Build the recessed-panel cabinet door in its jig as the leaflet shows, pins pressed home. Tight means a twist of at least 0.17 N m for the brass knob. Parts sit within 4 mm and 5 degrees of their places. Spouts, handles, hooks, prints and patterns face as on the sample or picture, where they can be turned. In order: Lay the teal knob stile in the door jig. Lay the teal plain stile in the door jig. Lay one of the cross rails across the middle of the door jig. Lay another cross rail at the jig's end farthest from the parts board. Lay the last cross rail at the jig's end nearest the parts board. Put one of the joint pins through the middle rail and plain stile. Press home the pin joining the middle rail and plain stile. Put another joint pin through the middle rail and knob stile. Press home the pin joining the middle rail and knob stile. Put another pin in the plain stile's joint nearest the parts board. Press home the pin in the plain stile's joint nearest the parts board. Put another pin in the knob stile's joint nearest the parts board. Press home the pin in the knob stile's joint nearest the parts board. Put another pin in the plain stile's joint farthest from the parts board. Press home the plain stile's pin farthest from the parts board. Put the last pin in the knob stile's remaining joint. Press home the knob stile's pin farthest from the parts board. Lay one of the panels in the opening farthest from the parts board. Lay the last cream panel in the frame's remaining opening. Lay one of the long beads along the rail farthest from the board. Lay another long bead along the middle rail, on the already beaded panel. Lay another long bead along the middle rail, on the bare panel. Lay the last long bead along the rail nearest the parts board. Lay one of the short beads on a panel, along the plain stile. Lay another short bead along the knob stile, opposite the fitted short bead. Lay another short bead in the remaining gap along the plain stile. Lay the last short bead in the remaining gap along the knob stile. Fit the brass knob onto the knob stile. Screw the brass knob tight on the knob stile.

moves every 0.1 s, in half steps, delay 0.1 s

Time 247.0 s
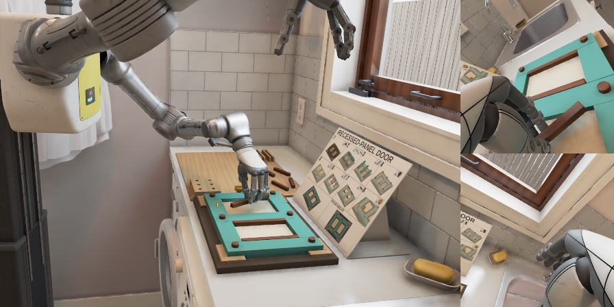C516 R543506459500600500600500495103t509490633i525612635m507613635r489613631e469494400 L525619547503600496442505581008t516463635i525438635m506439636r489441632e451584634

L501522498502520501500t502480493
L499522497500520500500t502480493
L498514495500526500500t502480493r500505497
L499504493500532500500t502480493
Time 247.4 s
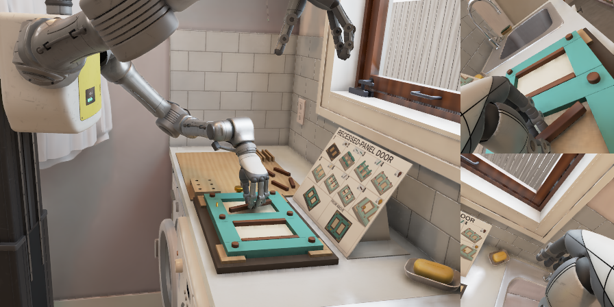C516 R543506459500600500600500495103t509490633i525612635m507613635r489613631e469494400 L525624547502600497454503589008t516463635i525438635m507439635r489441632e454581635

L501500492500536500500t502480494
L500500491500538500500t502480494r500504498
L500498491500532500500t502480494r500503498
L501498494500522500500t502480493m500504499
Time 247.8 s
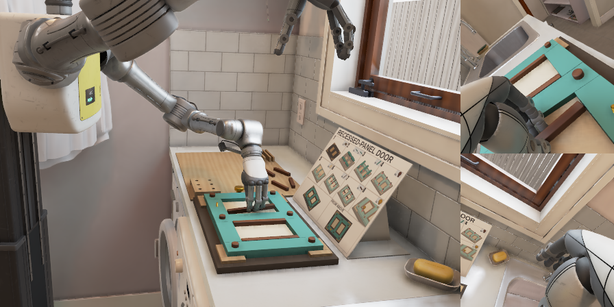C516 R543506459500600500600500495103t509490633i525612635m507613635r489613631e469494400 L526625544502600497479503598008t516463635i525438635m507439635r489442631e461575634

L499498497500512500500t502480493
Lt502480493r500502499
Lt502480493
Lt502480493
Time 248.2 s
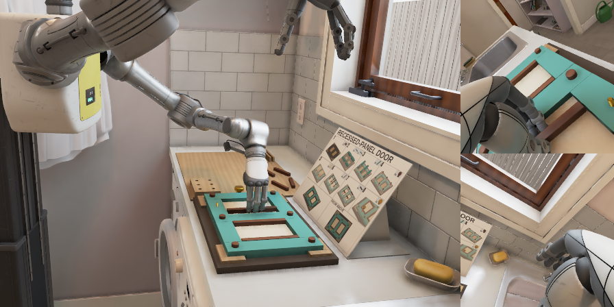C516 R543506459500600500600500495103t509490633i525612635m507613635r489613631e469494400 L526625543501600497490503599008t516463635i525437635m507439636r489441631e464572633

Lt502480493
Lt502480493
L497498503t502480493
Lt502480493
Lt502480493
Lt502480493
Lt502480493
Lt502480493m499505498
L498498504494498499500t501490497i499505498m500503499r500501499
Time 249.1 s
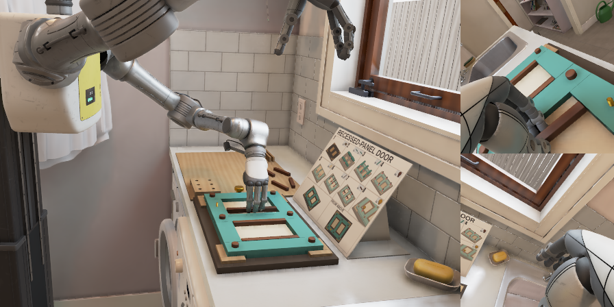C516 R543506459500600500600500495103t509490633i525612635m507613635r489613631e469494400 L526625544501600497490503599008t516463635i525437635m507439636r489440631e464572633

L498498505483494499500t500499500i500501500m501500500r500501500
L497496507473492497500t500501500i500499500m500499500r500499500
L499494508467490496500m500499500
L498496504467488496500t500500499i500499500m500499500r500498500
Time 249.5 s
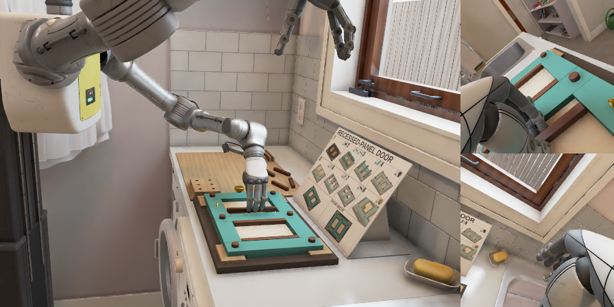C516 R543506459500600500600500495103t509490633i525612635m507613635r489613631e469494400 L526625544503599486486514598011t516465635i525437636m507438636r489440631e460575636

L501498498473490497500t500501500i500499500m500499500
L502498490482494496500t499504500i500495500m500495500r500495500
L503500479t499505499i500494499m500494499r500493500
L503500475t500503499i500496500
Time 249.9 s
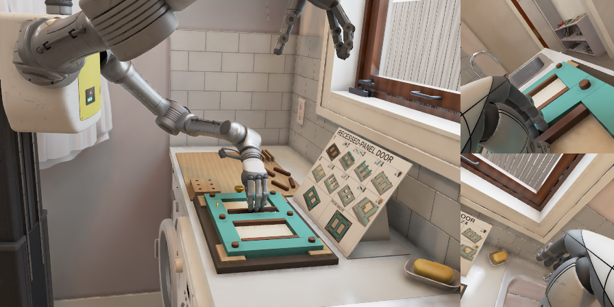C516 R543506459500600500600500495103t509490633i525612635m507613635r489613631e469494400 L527624542507594467480534592015t516466635i525435636m507436636r489437631e453580638

L503500475t500501499i500499500
L501500483
Lt500499500m499500500
hold
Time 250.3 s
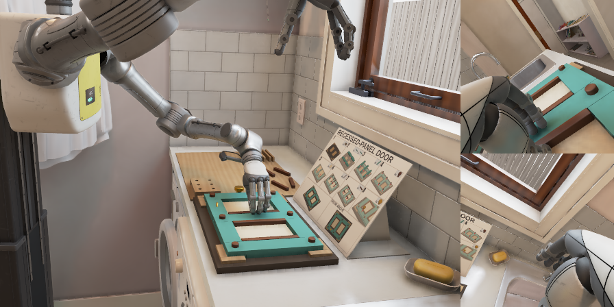C516 R543506459500600500600500495103t509490633i525612635m507613635r489613631e469494400 L528624537507594467480534592021t515469634i525431635m507431635r489431631e455581634

L497498501
hold
L496498505t500499500
L494496513t500498500
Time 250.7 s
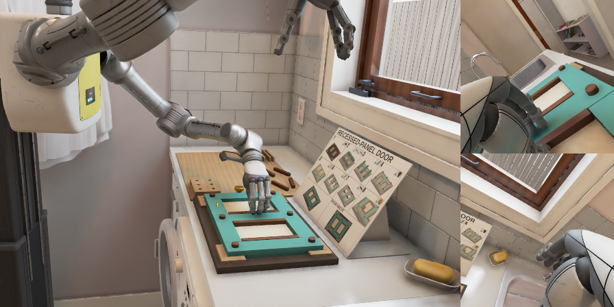C516 R543506459500600500600500495103t509490633i525612635m507613635r489613631e469494400 L528624537507594466480534592021t515468634i525431635m506431635r489431631e455581634

L495482515
L496460514
L498454523502494501500t500501500
L500468544504482502500t500501500
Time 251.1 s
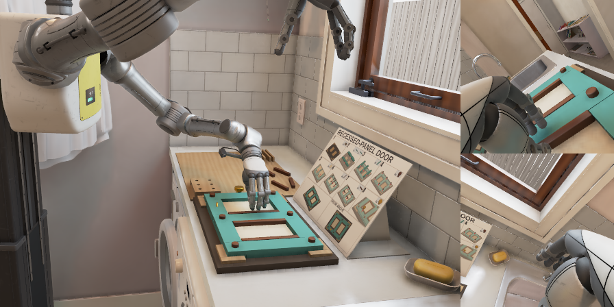C516 R543506459500600500600500495103t509490633i525612635m507613635r489613631e469494400 L527620540507594466480534592019t516467634i525431635m506431635r489431631e454580637

L504484563504472502500
L506492575505468502500
L508496580507466503500
L508500580507464503500
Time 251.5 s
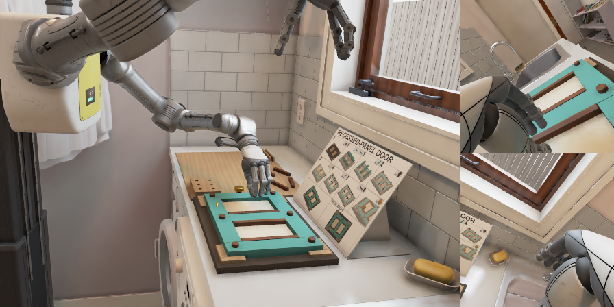C516 R543506459500600500600500495103t509490633i525612635m507613635r489613631e469494400 L529616552511595471463531588020t516468634i525431635m506431635r489431631e447579645

L509500578505464502500
L510500581507464503500
L510498579507464503500
L510498581506464505500
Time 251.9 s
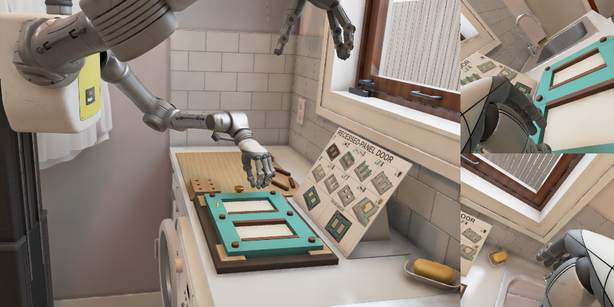C516 R543506459500600500600500495103t509490633i525612635m507613635r489613631e469494400 L531616570515597480440525576020t516468634i525431635m506431635r489431631e438581650

L508500580506464505500
L509500578506464505500
L509500578505464504500
L510500579504464506500
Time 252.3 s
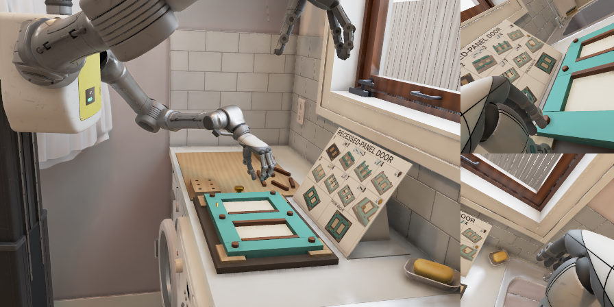C516 R543506459500600500600500495103t509490633i525612635m507613635r489613631e469494400 L534616588516598488420520557020t516468634i525431635m506431635r489431631e430582652

L510500579506464507500
L510500579506464507500
L510500579503464508500
L510498579503464508500
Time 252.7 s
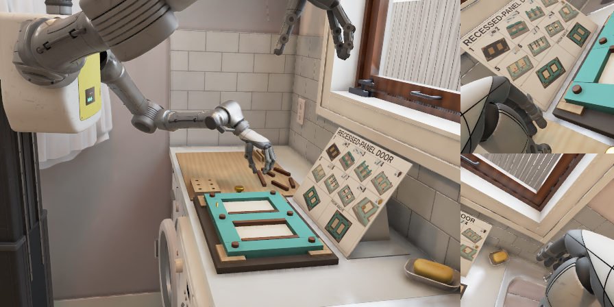C516 R543506459500600500600500495103t509490633i525612635m507613635r489613631e469494400 L536616606513599495407514534020t516468634i525431635m506431635r489431631e427583653

L510500579503464508500
L510500579503464508500
L510510575502466505500
L508526561502472505500
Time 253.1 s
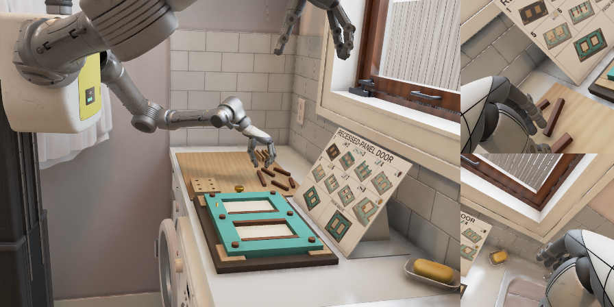C516 R543506459500600500600500495103t509490633i525612635m507613635r489613631e469494400 L539616624508600499401508507020t516468634i525431635m506431635r489431631e426583653

L504536539500482504500
L502534516
L498524504
L498510499
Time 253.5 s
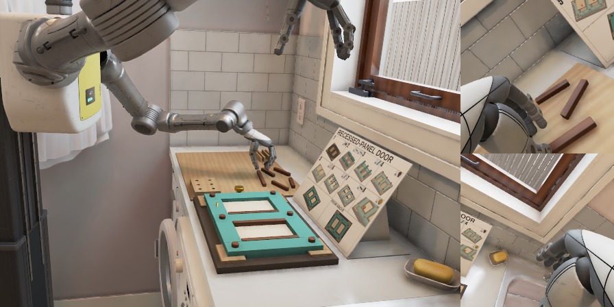C516 R543506459500600500600500495103t509490633i525612635m507613635r489613631e469494400 L540622633505600499400505493020t516468634i525431635m506431635r489431631e426585651

hold
hold
hold
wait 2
L498498499
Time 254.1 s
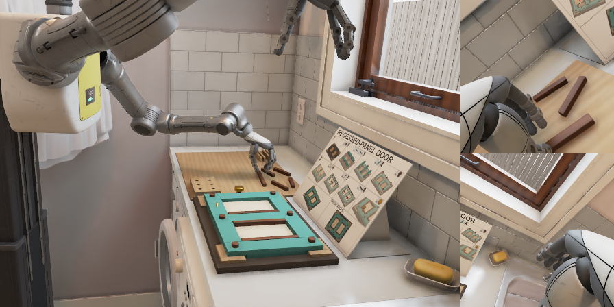C516 R543506459500600500600500495103t509490633i525612635m507613635r489613631e469494400 L540624633505600500400505493020t516468634i525431635m506431635r489431631e426585651

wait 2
L498508499
L498520499502498501500
L498528499
L498528499
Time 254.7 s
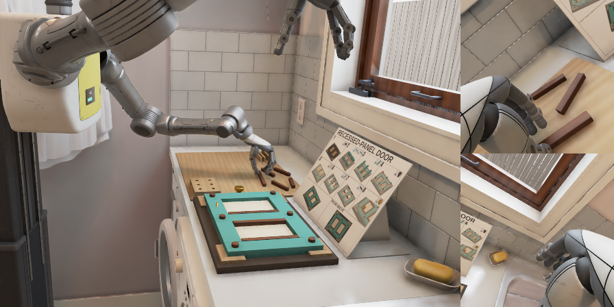C516 R543506459500600500600500495103t509490633i525612635m507613635r489613631e469494400 L540627633505600500400505492020t516468634i525431635m506431635r489431631e426586650

L498522499
L498516499
hold
L496502500
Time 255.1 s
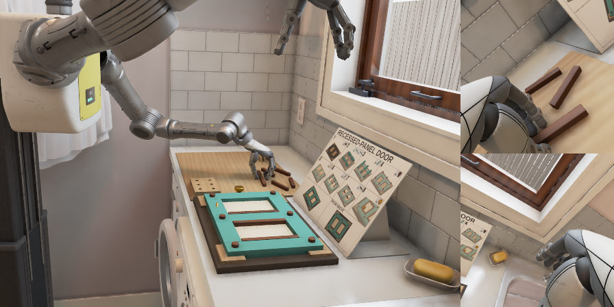C516 R543506459500600500600500495103t509490633i525612635m507613635r489613631e469494400 L540631633505600501400505492020t516468634i525431635m506431635r489431631e426588648

hold
hold
Lt500500501i500502500m500502500r500501500
Lt500497500i500505500m500505500r500505500
Lt501496500
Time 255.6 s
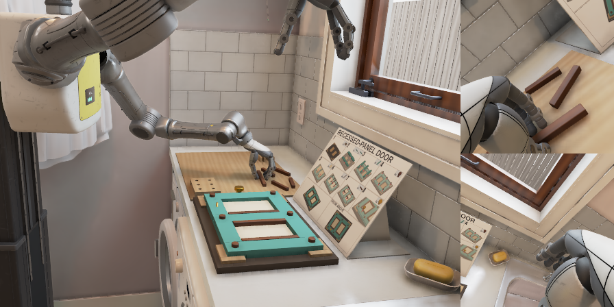C516 R543506459500600500600500495103t509490633i525612635m507613635r489613631e469494400 L540631633505600501400505492018t516467634i525432635m506432635r489432631e426588648

Lt501495500i500505500m500505500r500505500
Li500505500m500505500r500505500
Lt501495500i500505500m500505500r500505500
Lt500497499i499501499m500501499r500506500
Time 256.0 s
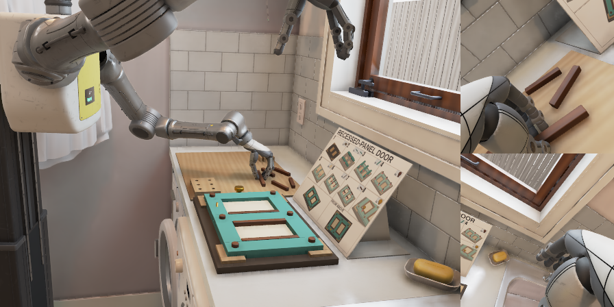C516 R543506459500600500600500495103t509490633i525612635m507613635r489613631e469494400 L540631633505600501400505492011t516465635i525437636m506437636r489438631e426588648

Lt501491497i499504498m500501498r500501500
Lt502484495i498507497m500502498r500502499
Lt502480493i499509497m500504498r500503499
Lt502481494r500503499
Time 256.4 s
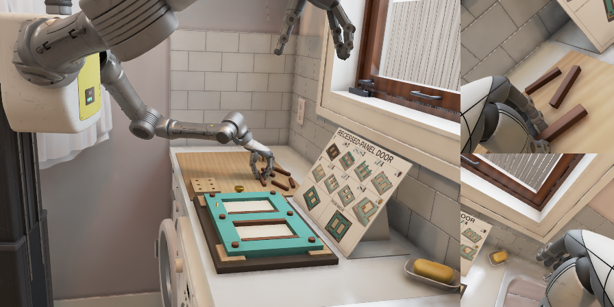C516 R543506459500600500600500495103t509490633i525612635m507613635r489613631e469494400 L540632633505600501400505492009t516464634i525438635m506438635r489439632e426588648

Lt502482494
Lt501483495r500504498
Lt501483494m500504499
Lt501483494
L499498502t501482494r500503499
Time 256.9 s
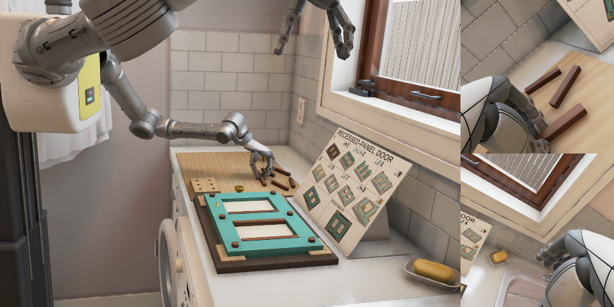C516 R543506459500600500600500495103t509490633i525612635m507613635r489613631e469494400 L540632633505600501400505492008t516463634i525438635m506438635r488440631e426588648

L498482499t501483494
L498462495t501482494
L493440473t501483494
L486430448500502500500t501483494
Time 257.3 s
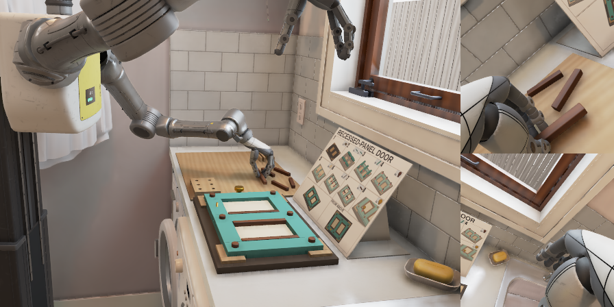C516 R543506459500600500600500495103t509490633i525612635m507613635r489613631e469494400 L540628632505600500400505492008t516463634i525438635m506438635r488440632e426587649

L483438426500512500500t501483494
L480456412500522500500t501483494
L479476410500528500500t501483494
L480490412500534500500t501483494
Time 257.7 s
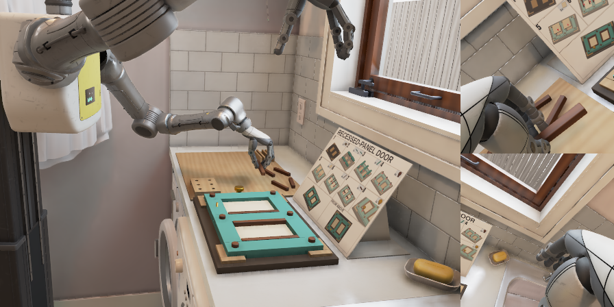C516 R543506459500600500600500495103t509490633i525612635m507613635r489613631e469494400 L537615618505600501400505501008t516463634i525438635m506438635r488440632e428587648

L481496415499536502500t501483494
L480498417497536501500t501483494
L479500414497536501500t501483494
L481500415500536500500t501483494
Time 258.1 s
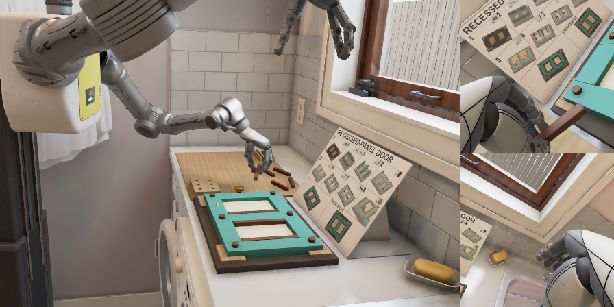C516 R543506459500600500600500495103t509490633i525612635m507613635r489613631e469494400 L533614599505600499404505526008t516463634i525438635m506438635r488440632e431587647

L480498417500536500500t501483494
L480498417497536501500t501483494r500504498
L481498415497536501500t501483494
L480500417500536500500t501483494
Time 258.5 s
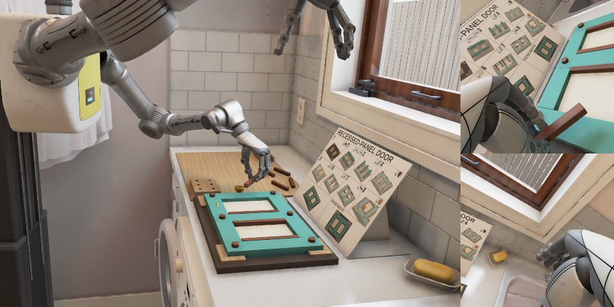C516 R543506459500600500600500495103t509490633i525612635m507613635r489613631e469494400 L529614580505600498414505551008t516463634i525438635m506438635r488440632e436586644

L480498417500536500500t501483494r501503499
L482498417497536501500t501483494
L483504426497532501500t501483494
L485510441500526500500t501483495
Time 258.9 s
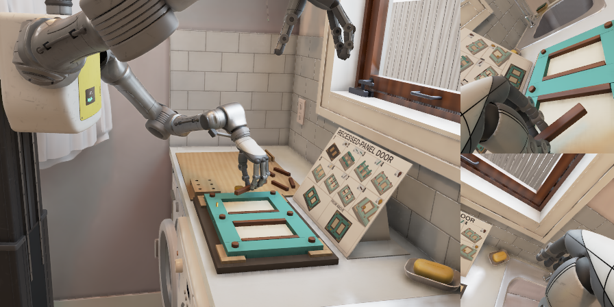C516 R543506459500600500600500495103t509490633i525612635m507613635r489613631e469494400 L526615561504600497431505572008t516463634i525438635m506438635r489440631e444585640

L490516465500516500500t501483495
L495520487t501483495
L497514501t501483494
L497504503498500499500t501483494m500503499
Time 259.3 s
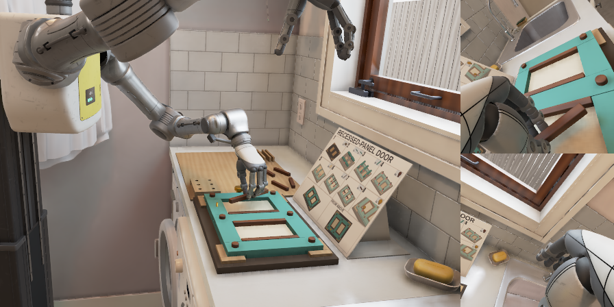C516 R543506459500600500600500495103t509490633i525612635m507613635r489613631e469494400 L524618552503600497441504581008t516463634i525438635m506438635r489439632e448585636

Lt501483494r500504498
Lt501483494
L499500502t501483494
L499512502499506502500t501483494
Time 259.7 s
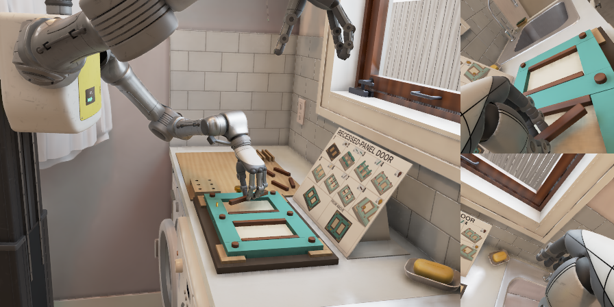C516 R543506459500600500600500495103t509490633i525612635m507613635r489613631e469494400 L524619552503600496441505581008t516463634i525438635m507438635r489440631e447586636

L497522503501512503500t501483494r500503499
L498524505501516503500t501483494
L497518507499520502500t501483494
L497510512500526500500t501483494r500504498
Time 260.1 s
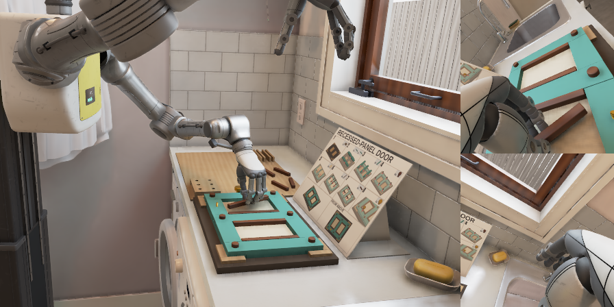C516 R543506459500600500600500495103t509490633i525612635m507613635r489613631e469494400 L524623553501600497447503585008t516463634i525438635m507438635r489439631e448584637

L494504513500534500500t501483494
L493500515500536500500t501483494
L496498514500536500500t501483494r500503499
L497498512500530500500t501483494
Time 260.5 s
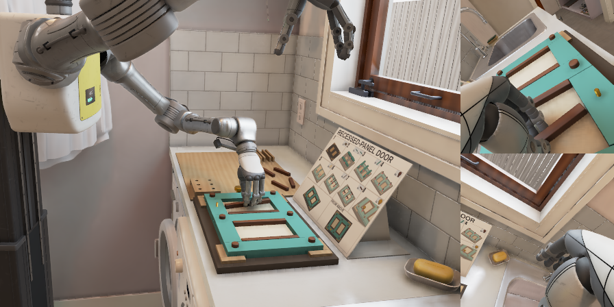C516 R543506459500600500600500495103t509490633i525612635m507613635r489613631e469494400 L523625555501600497469503595008t516463634i525438635m507438635r489440631e453578641

L497498507499522502500t501483494
L498498505499512502500t501483494
Lt501483494r500504498
L497498501t501483494
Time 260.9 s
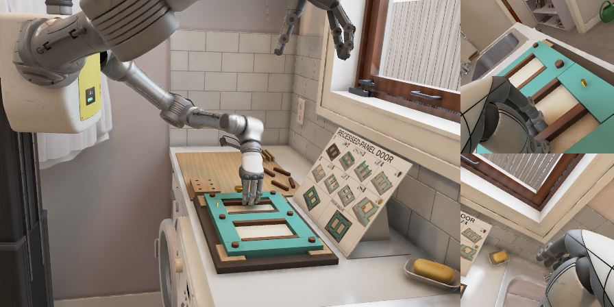C516 R543506459500600500600500495103t509490633i525612635m507613635r489613631e469494400 L523625557499600497486503599008t516463634i525438635m507438635r489439631e456574642

Lt500484494
Lt500487496i499507498m500503499r500502499
L498498499511498500500t500496499i500502499m500501500r500501500
L498496499521496503500t500501500i500499500m500499500r500499500
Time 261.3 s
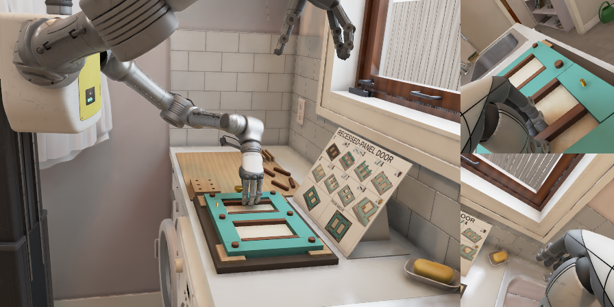C516 R543506459500600500600500495103t509490633i525612635m507613635r489613631e469494400 L523625557499600497486503599009t516463634i525438636m507438635r489439631e456574641

L500494496527494503500
L500496496530494502500i500499500m500499500r500499500
L501496498531496505500t500500499i500499500m500499500r500499500
L500496500531496505500t500502500i500497500m500497500r500497500
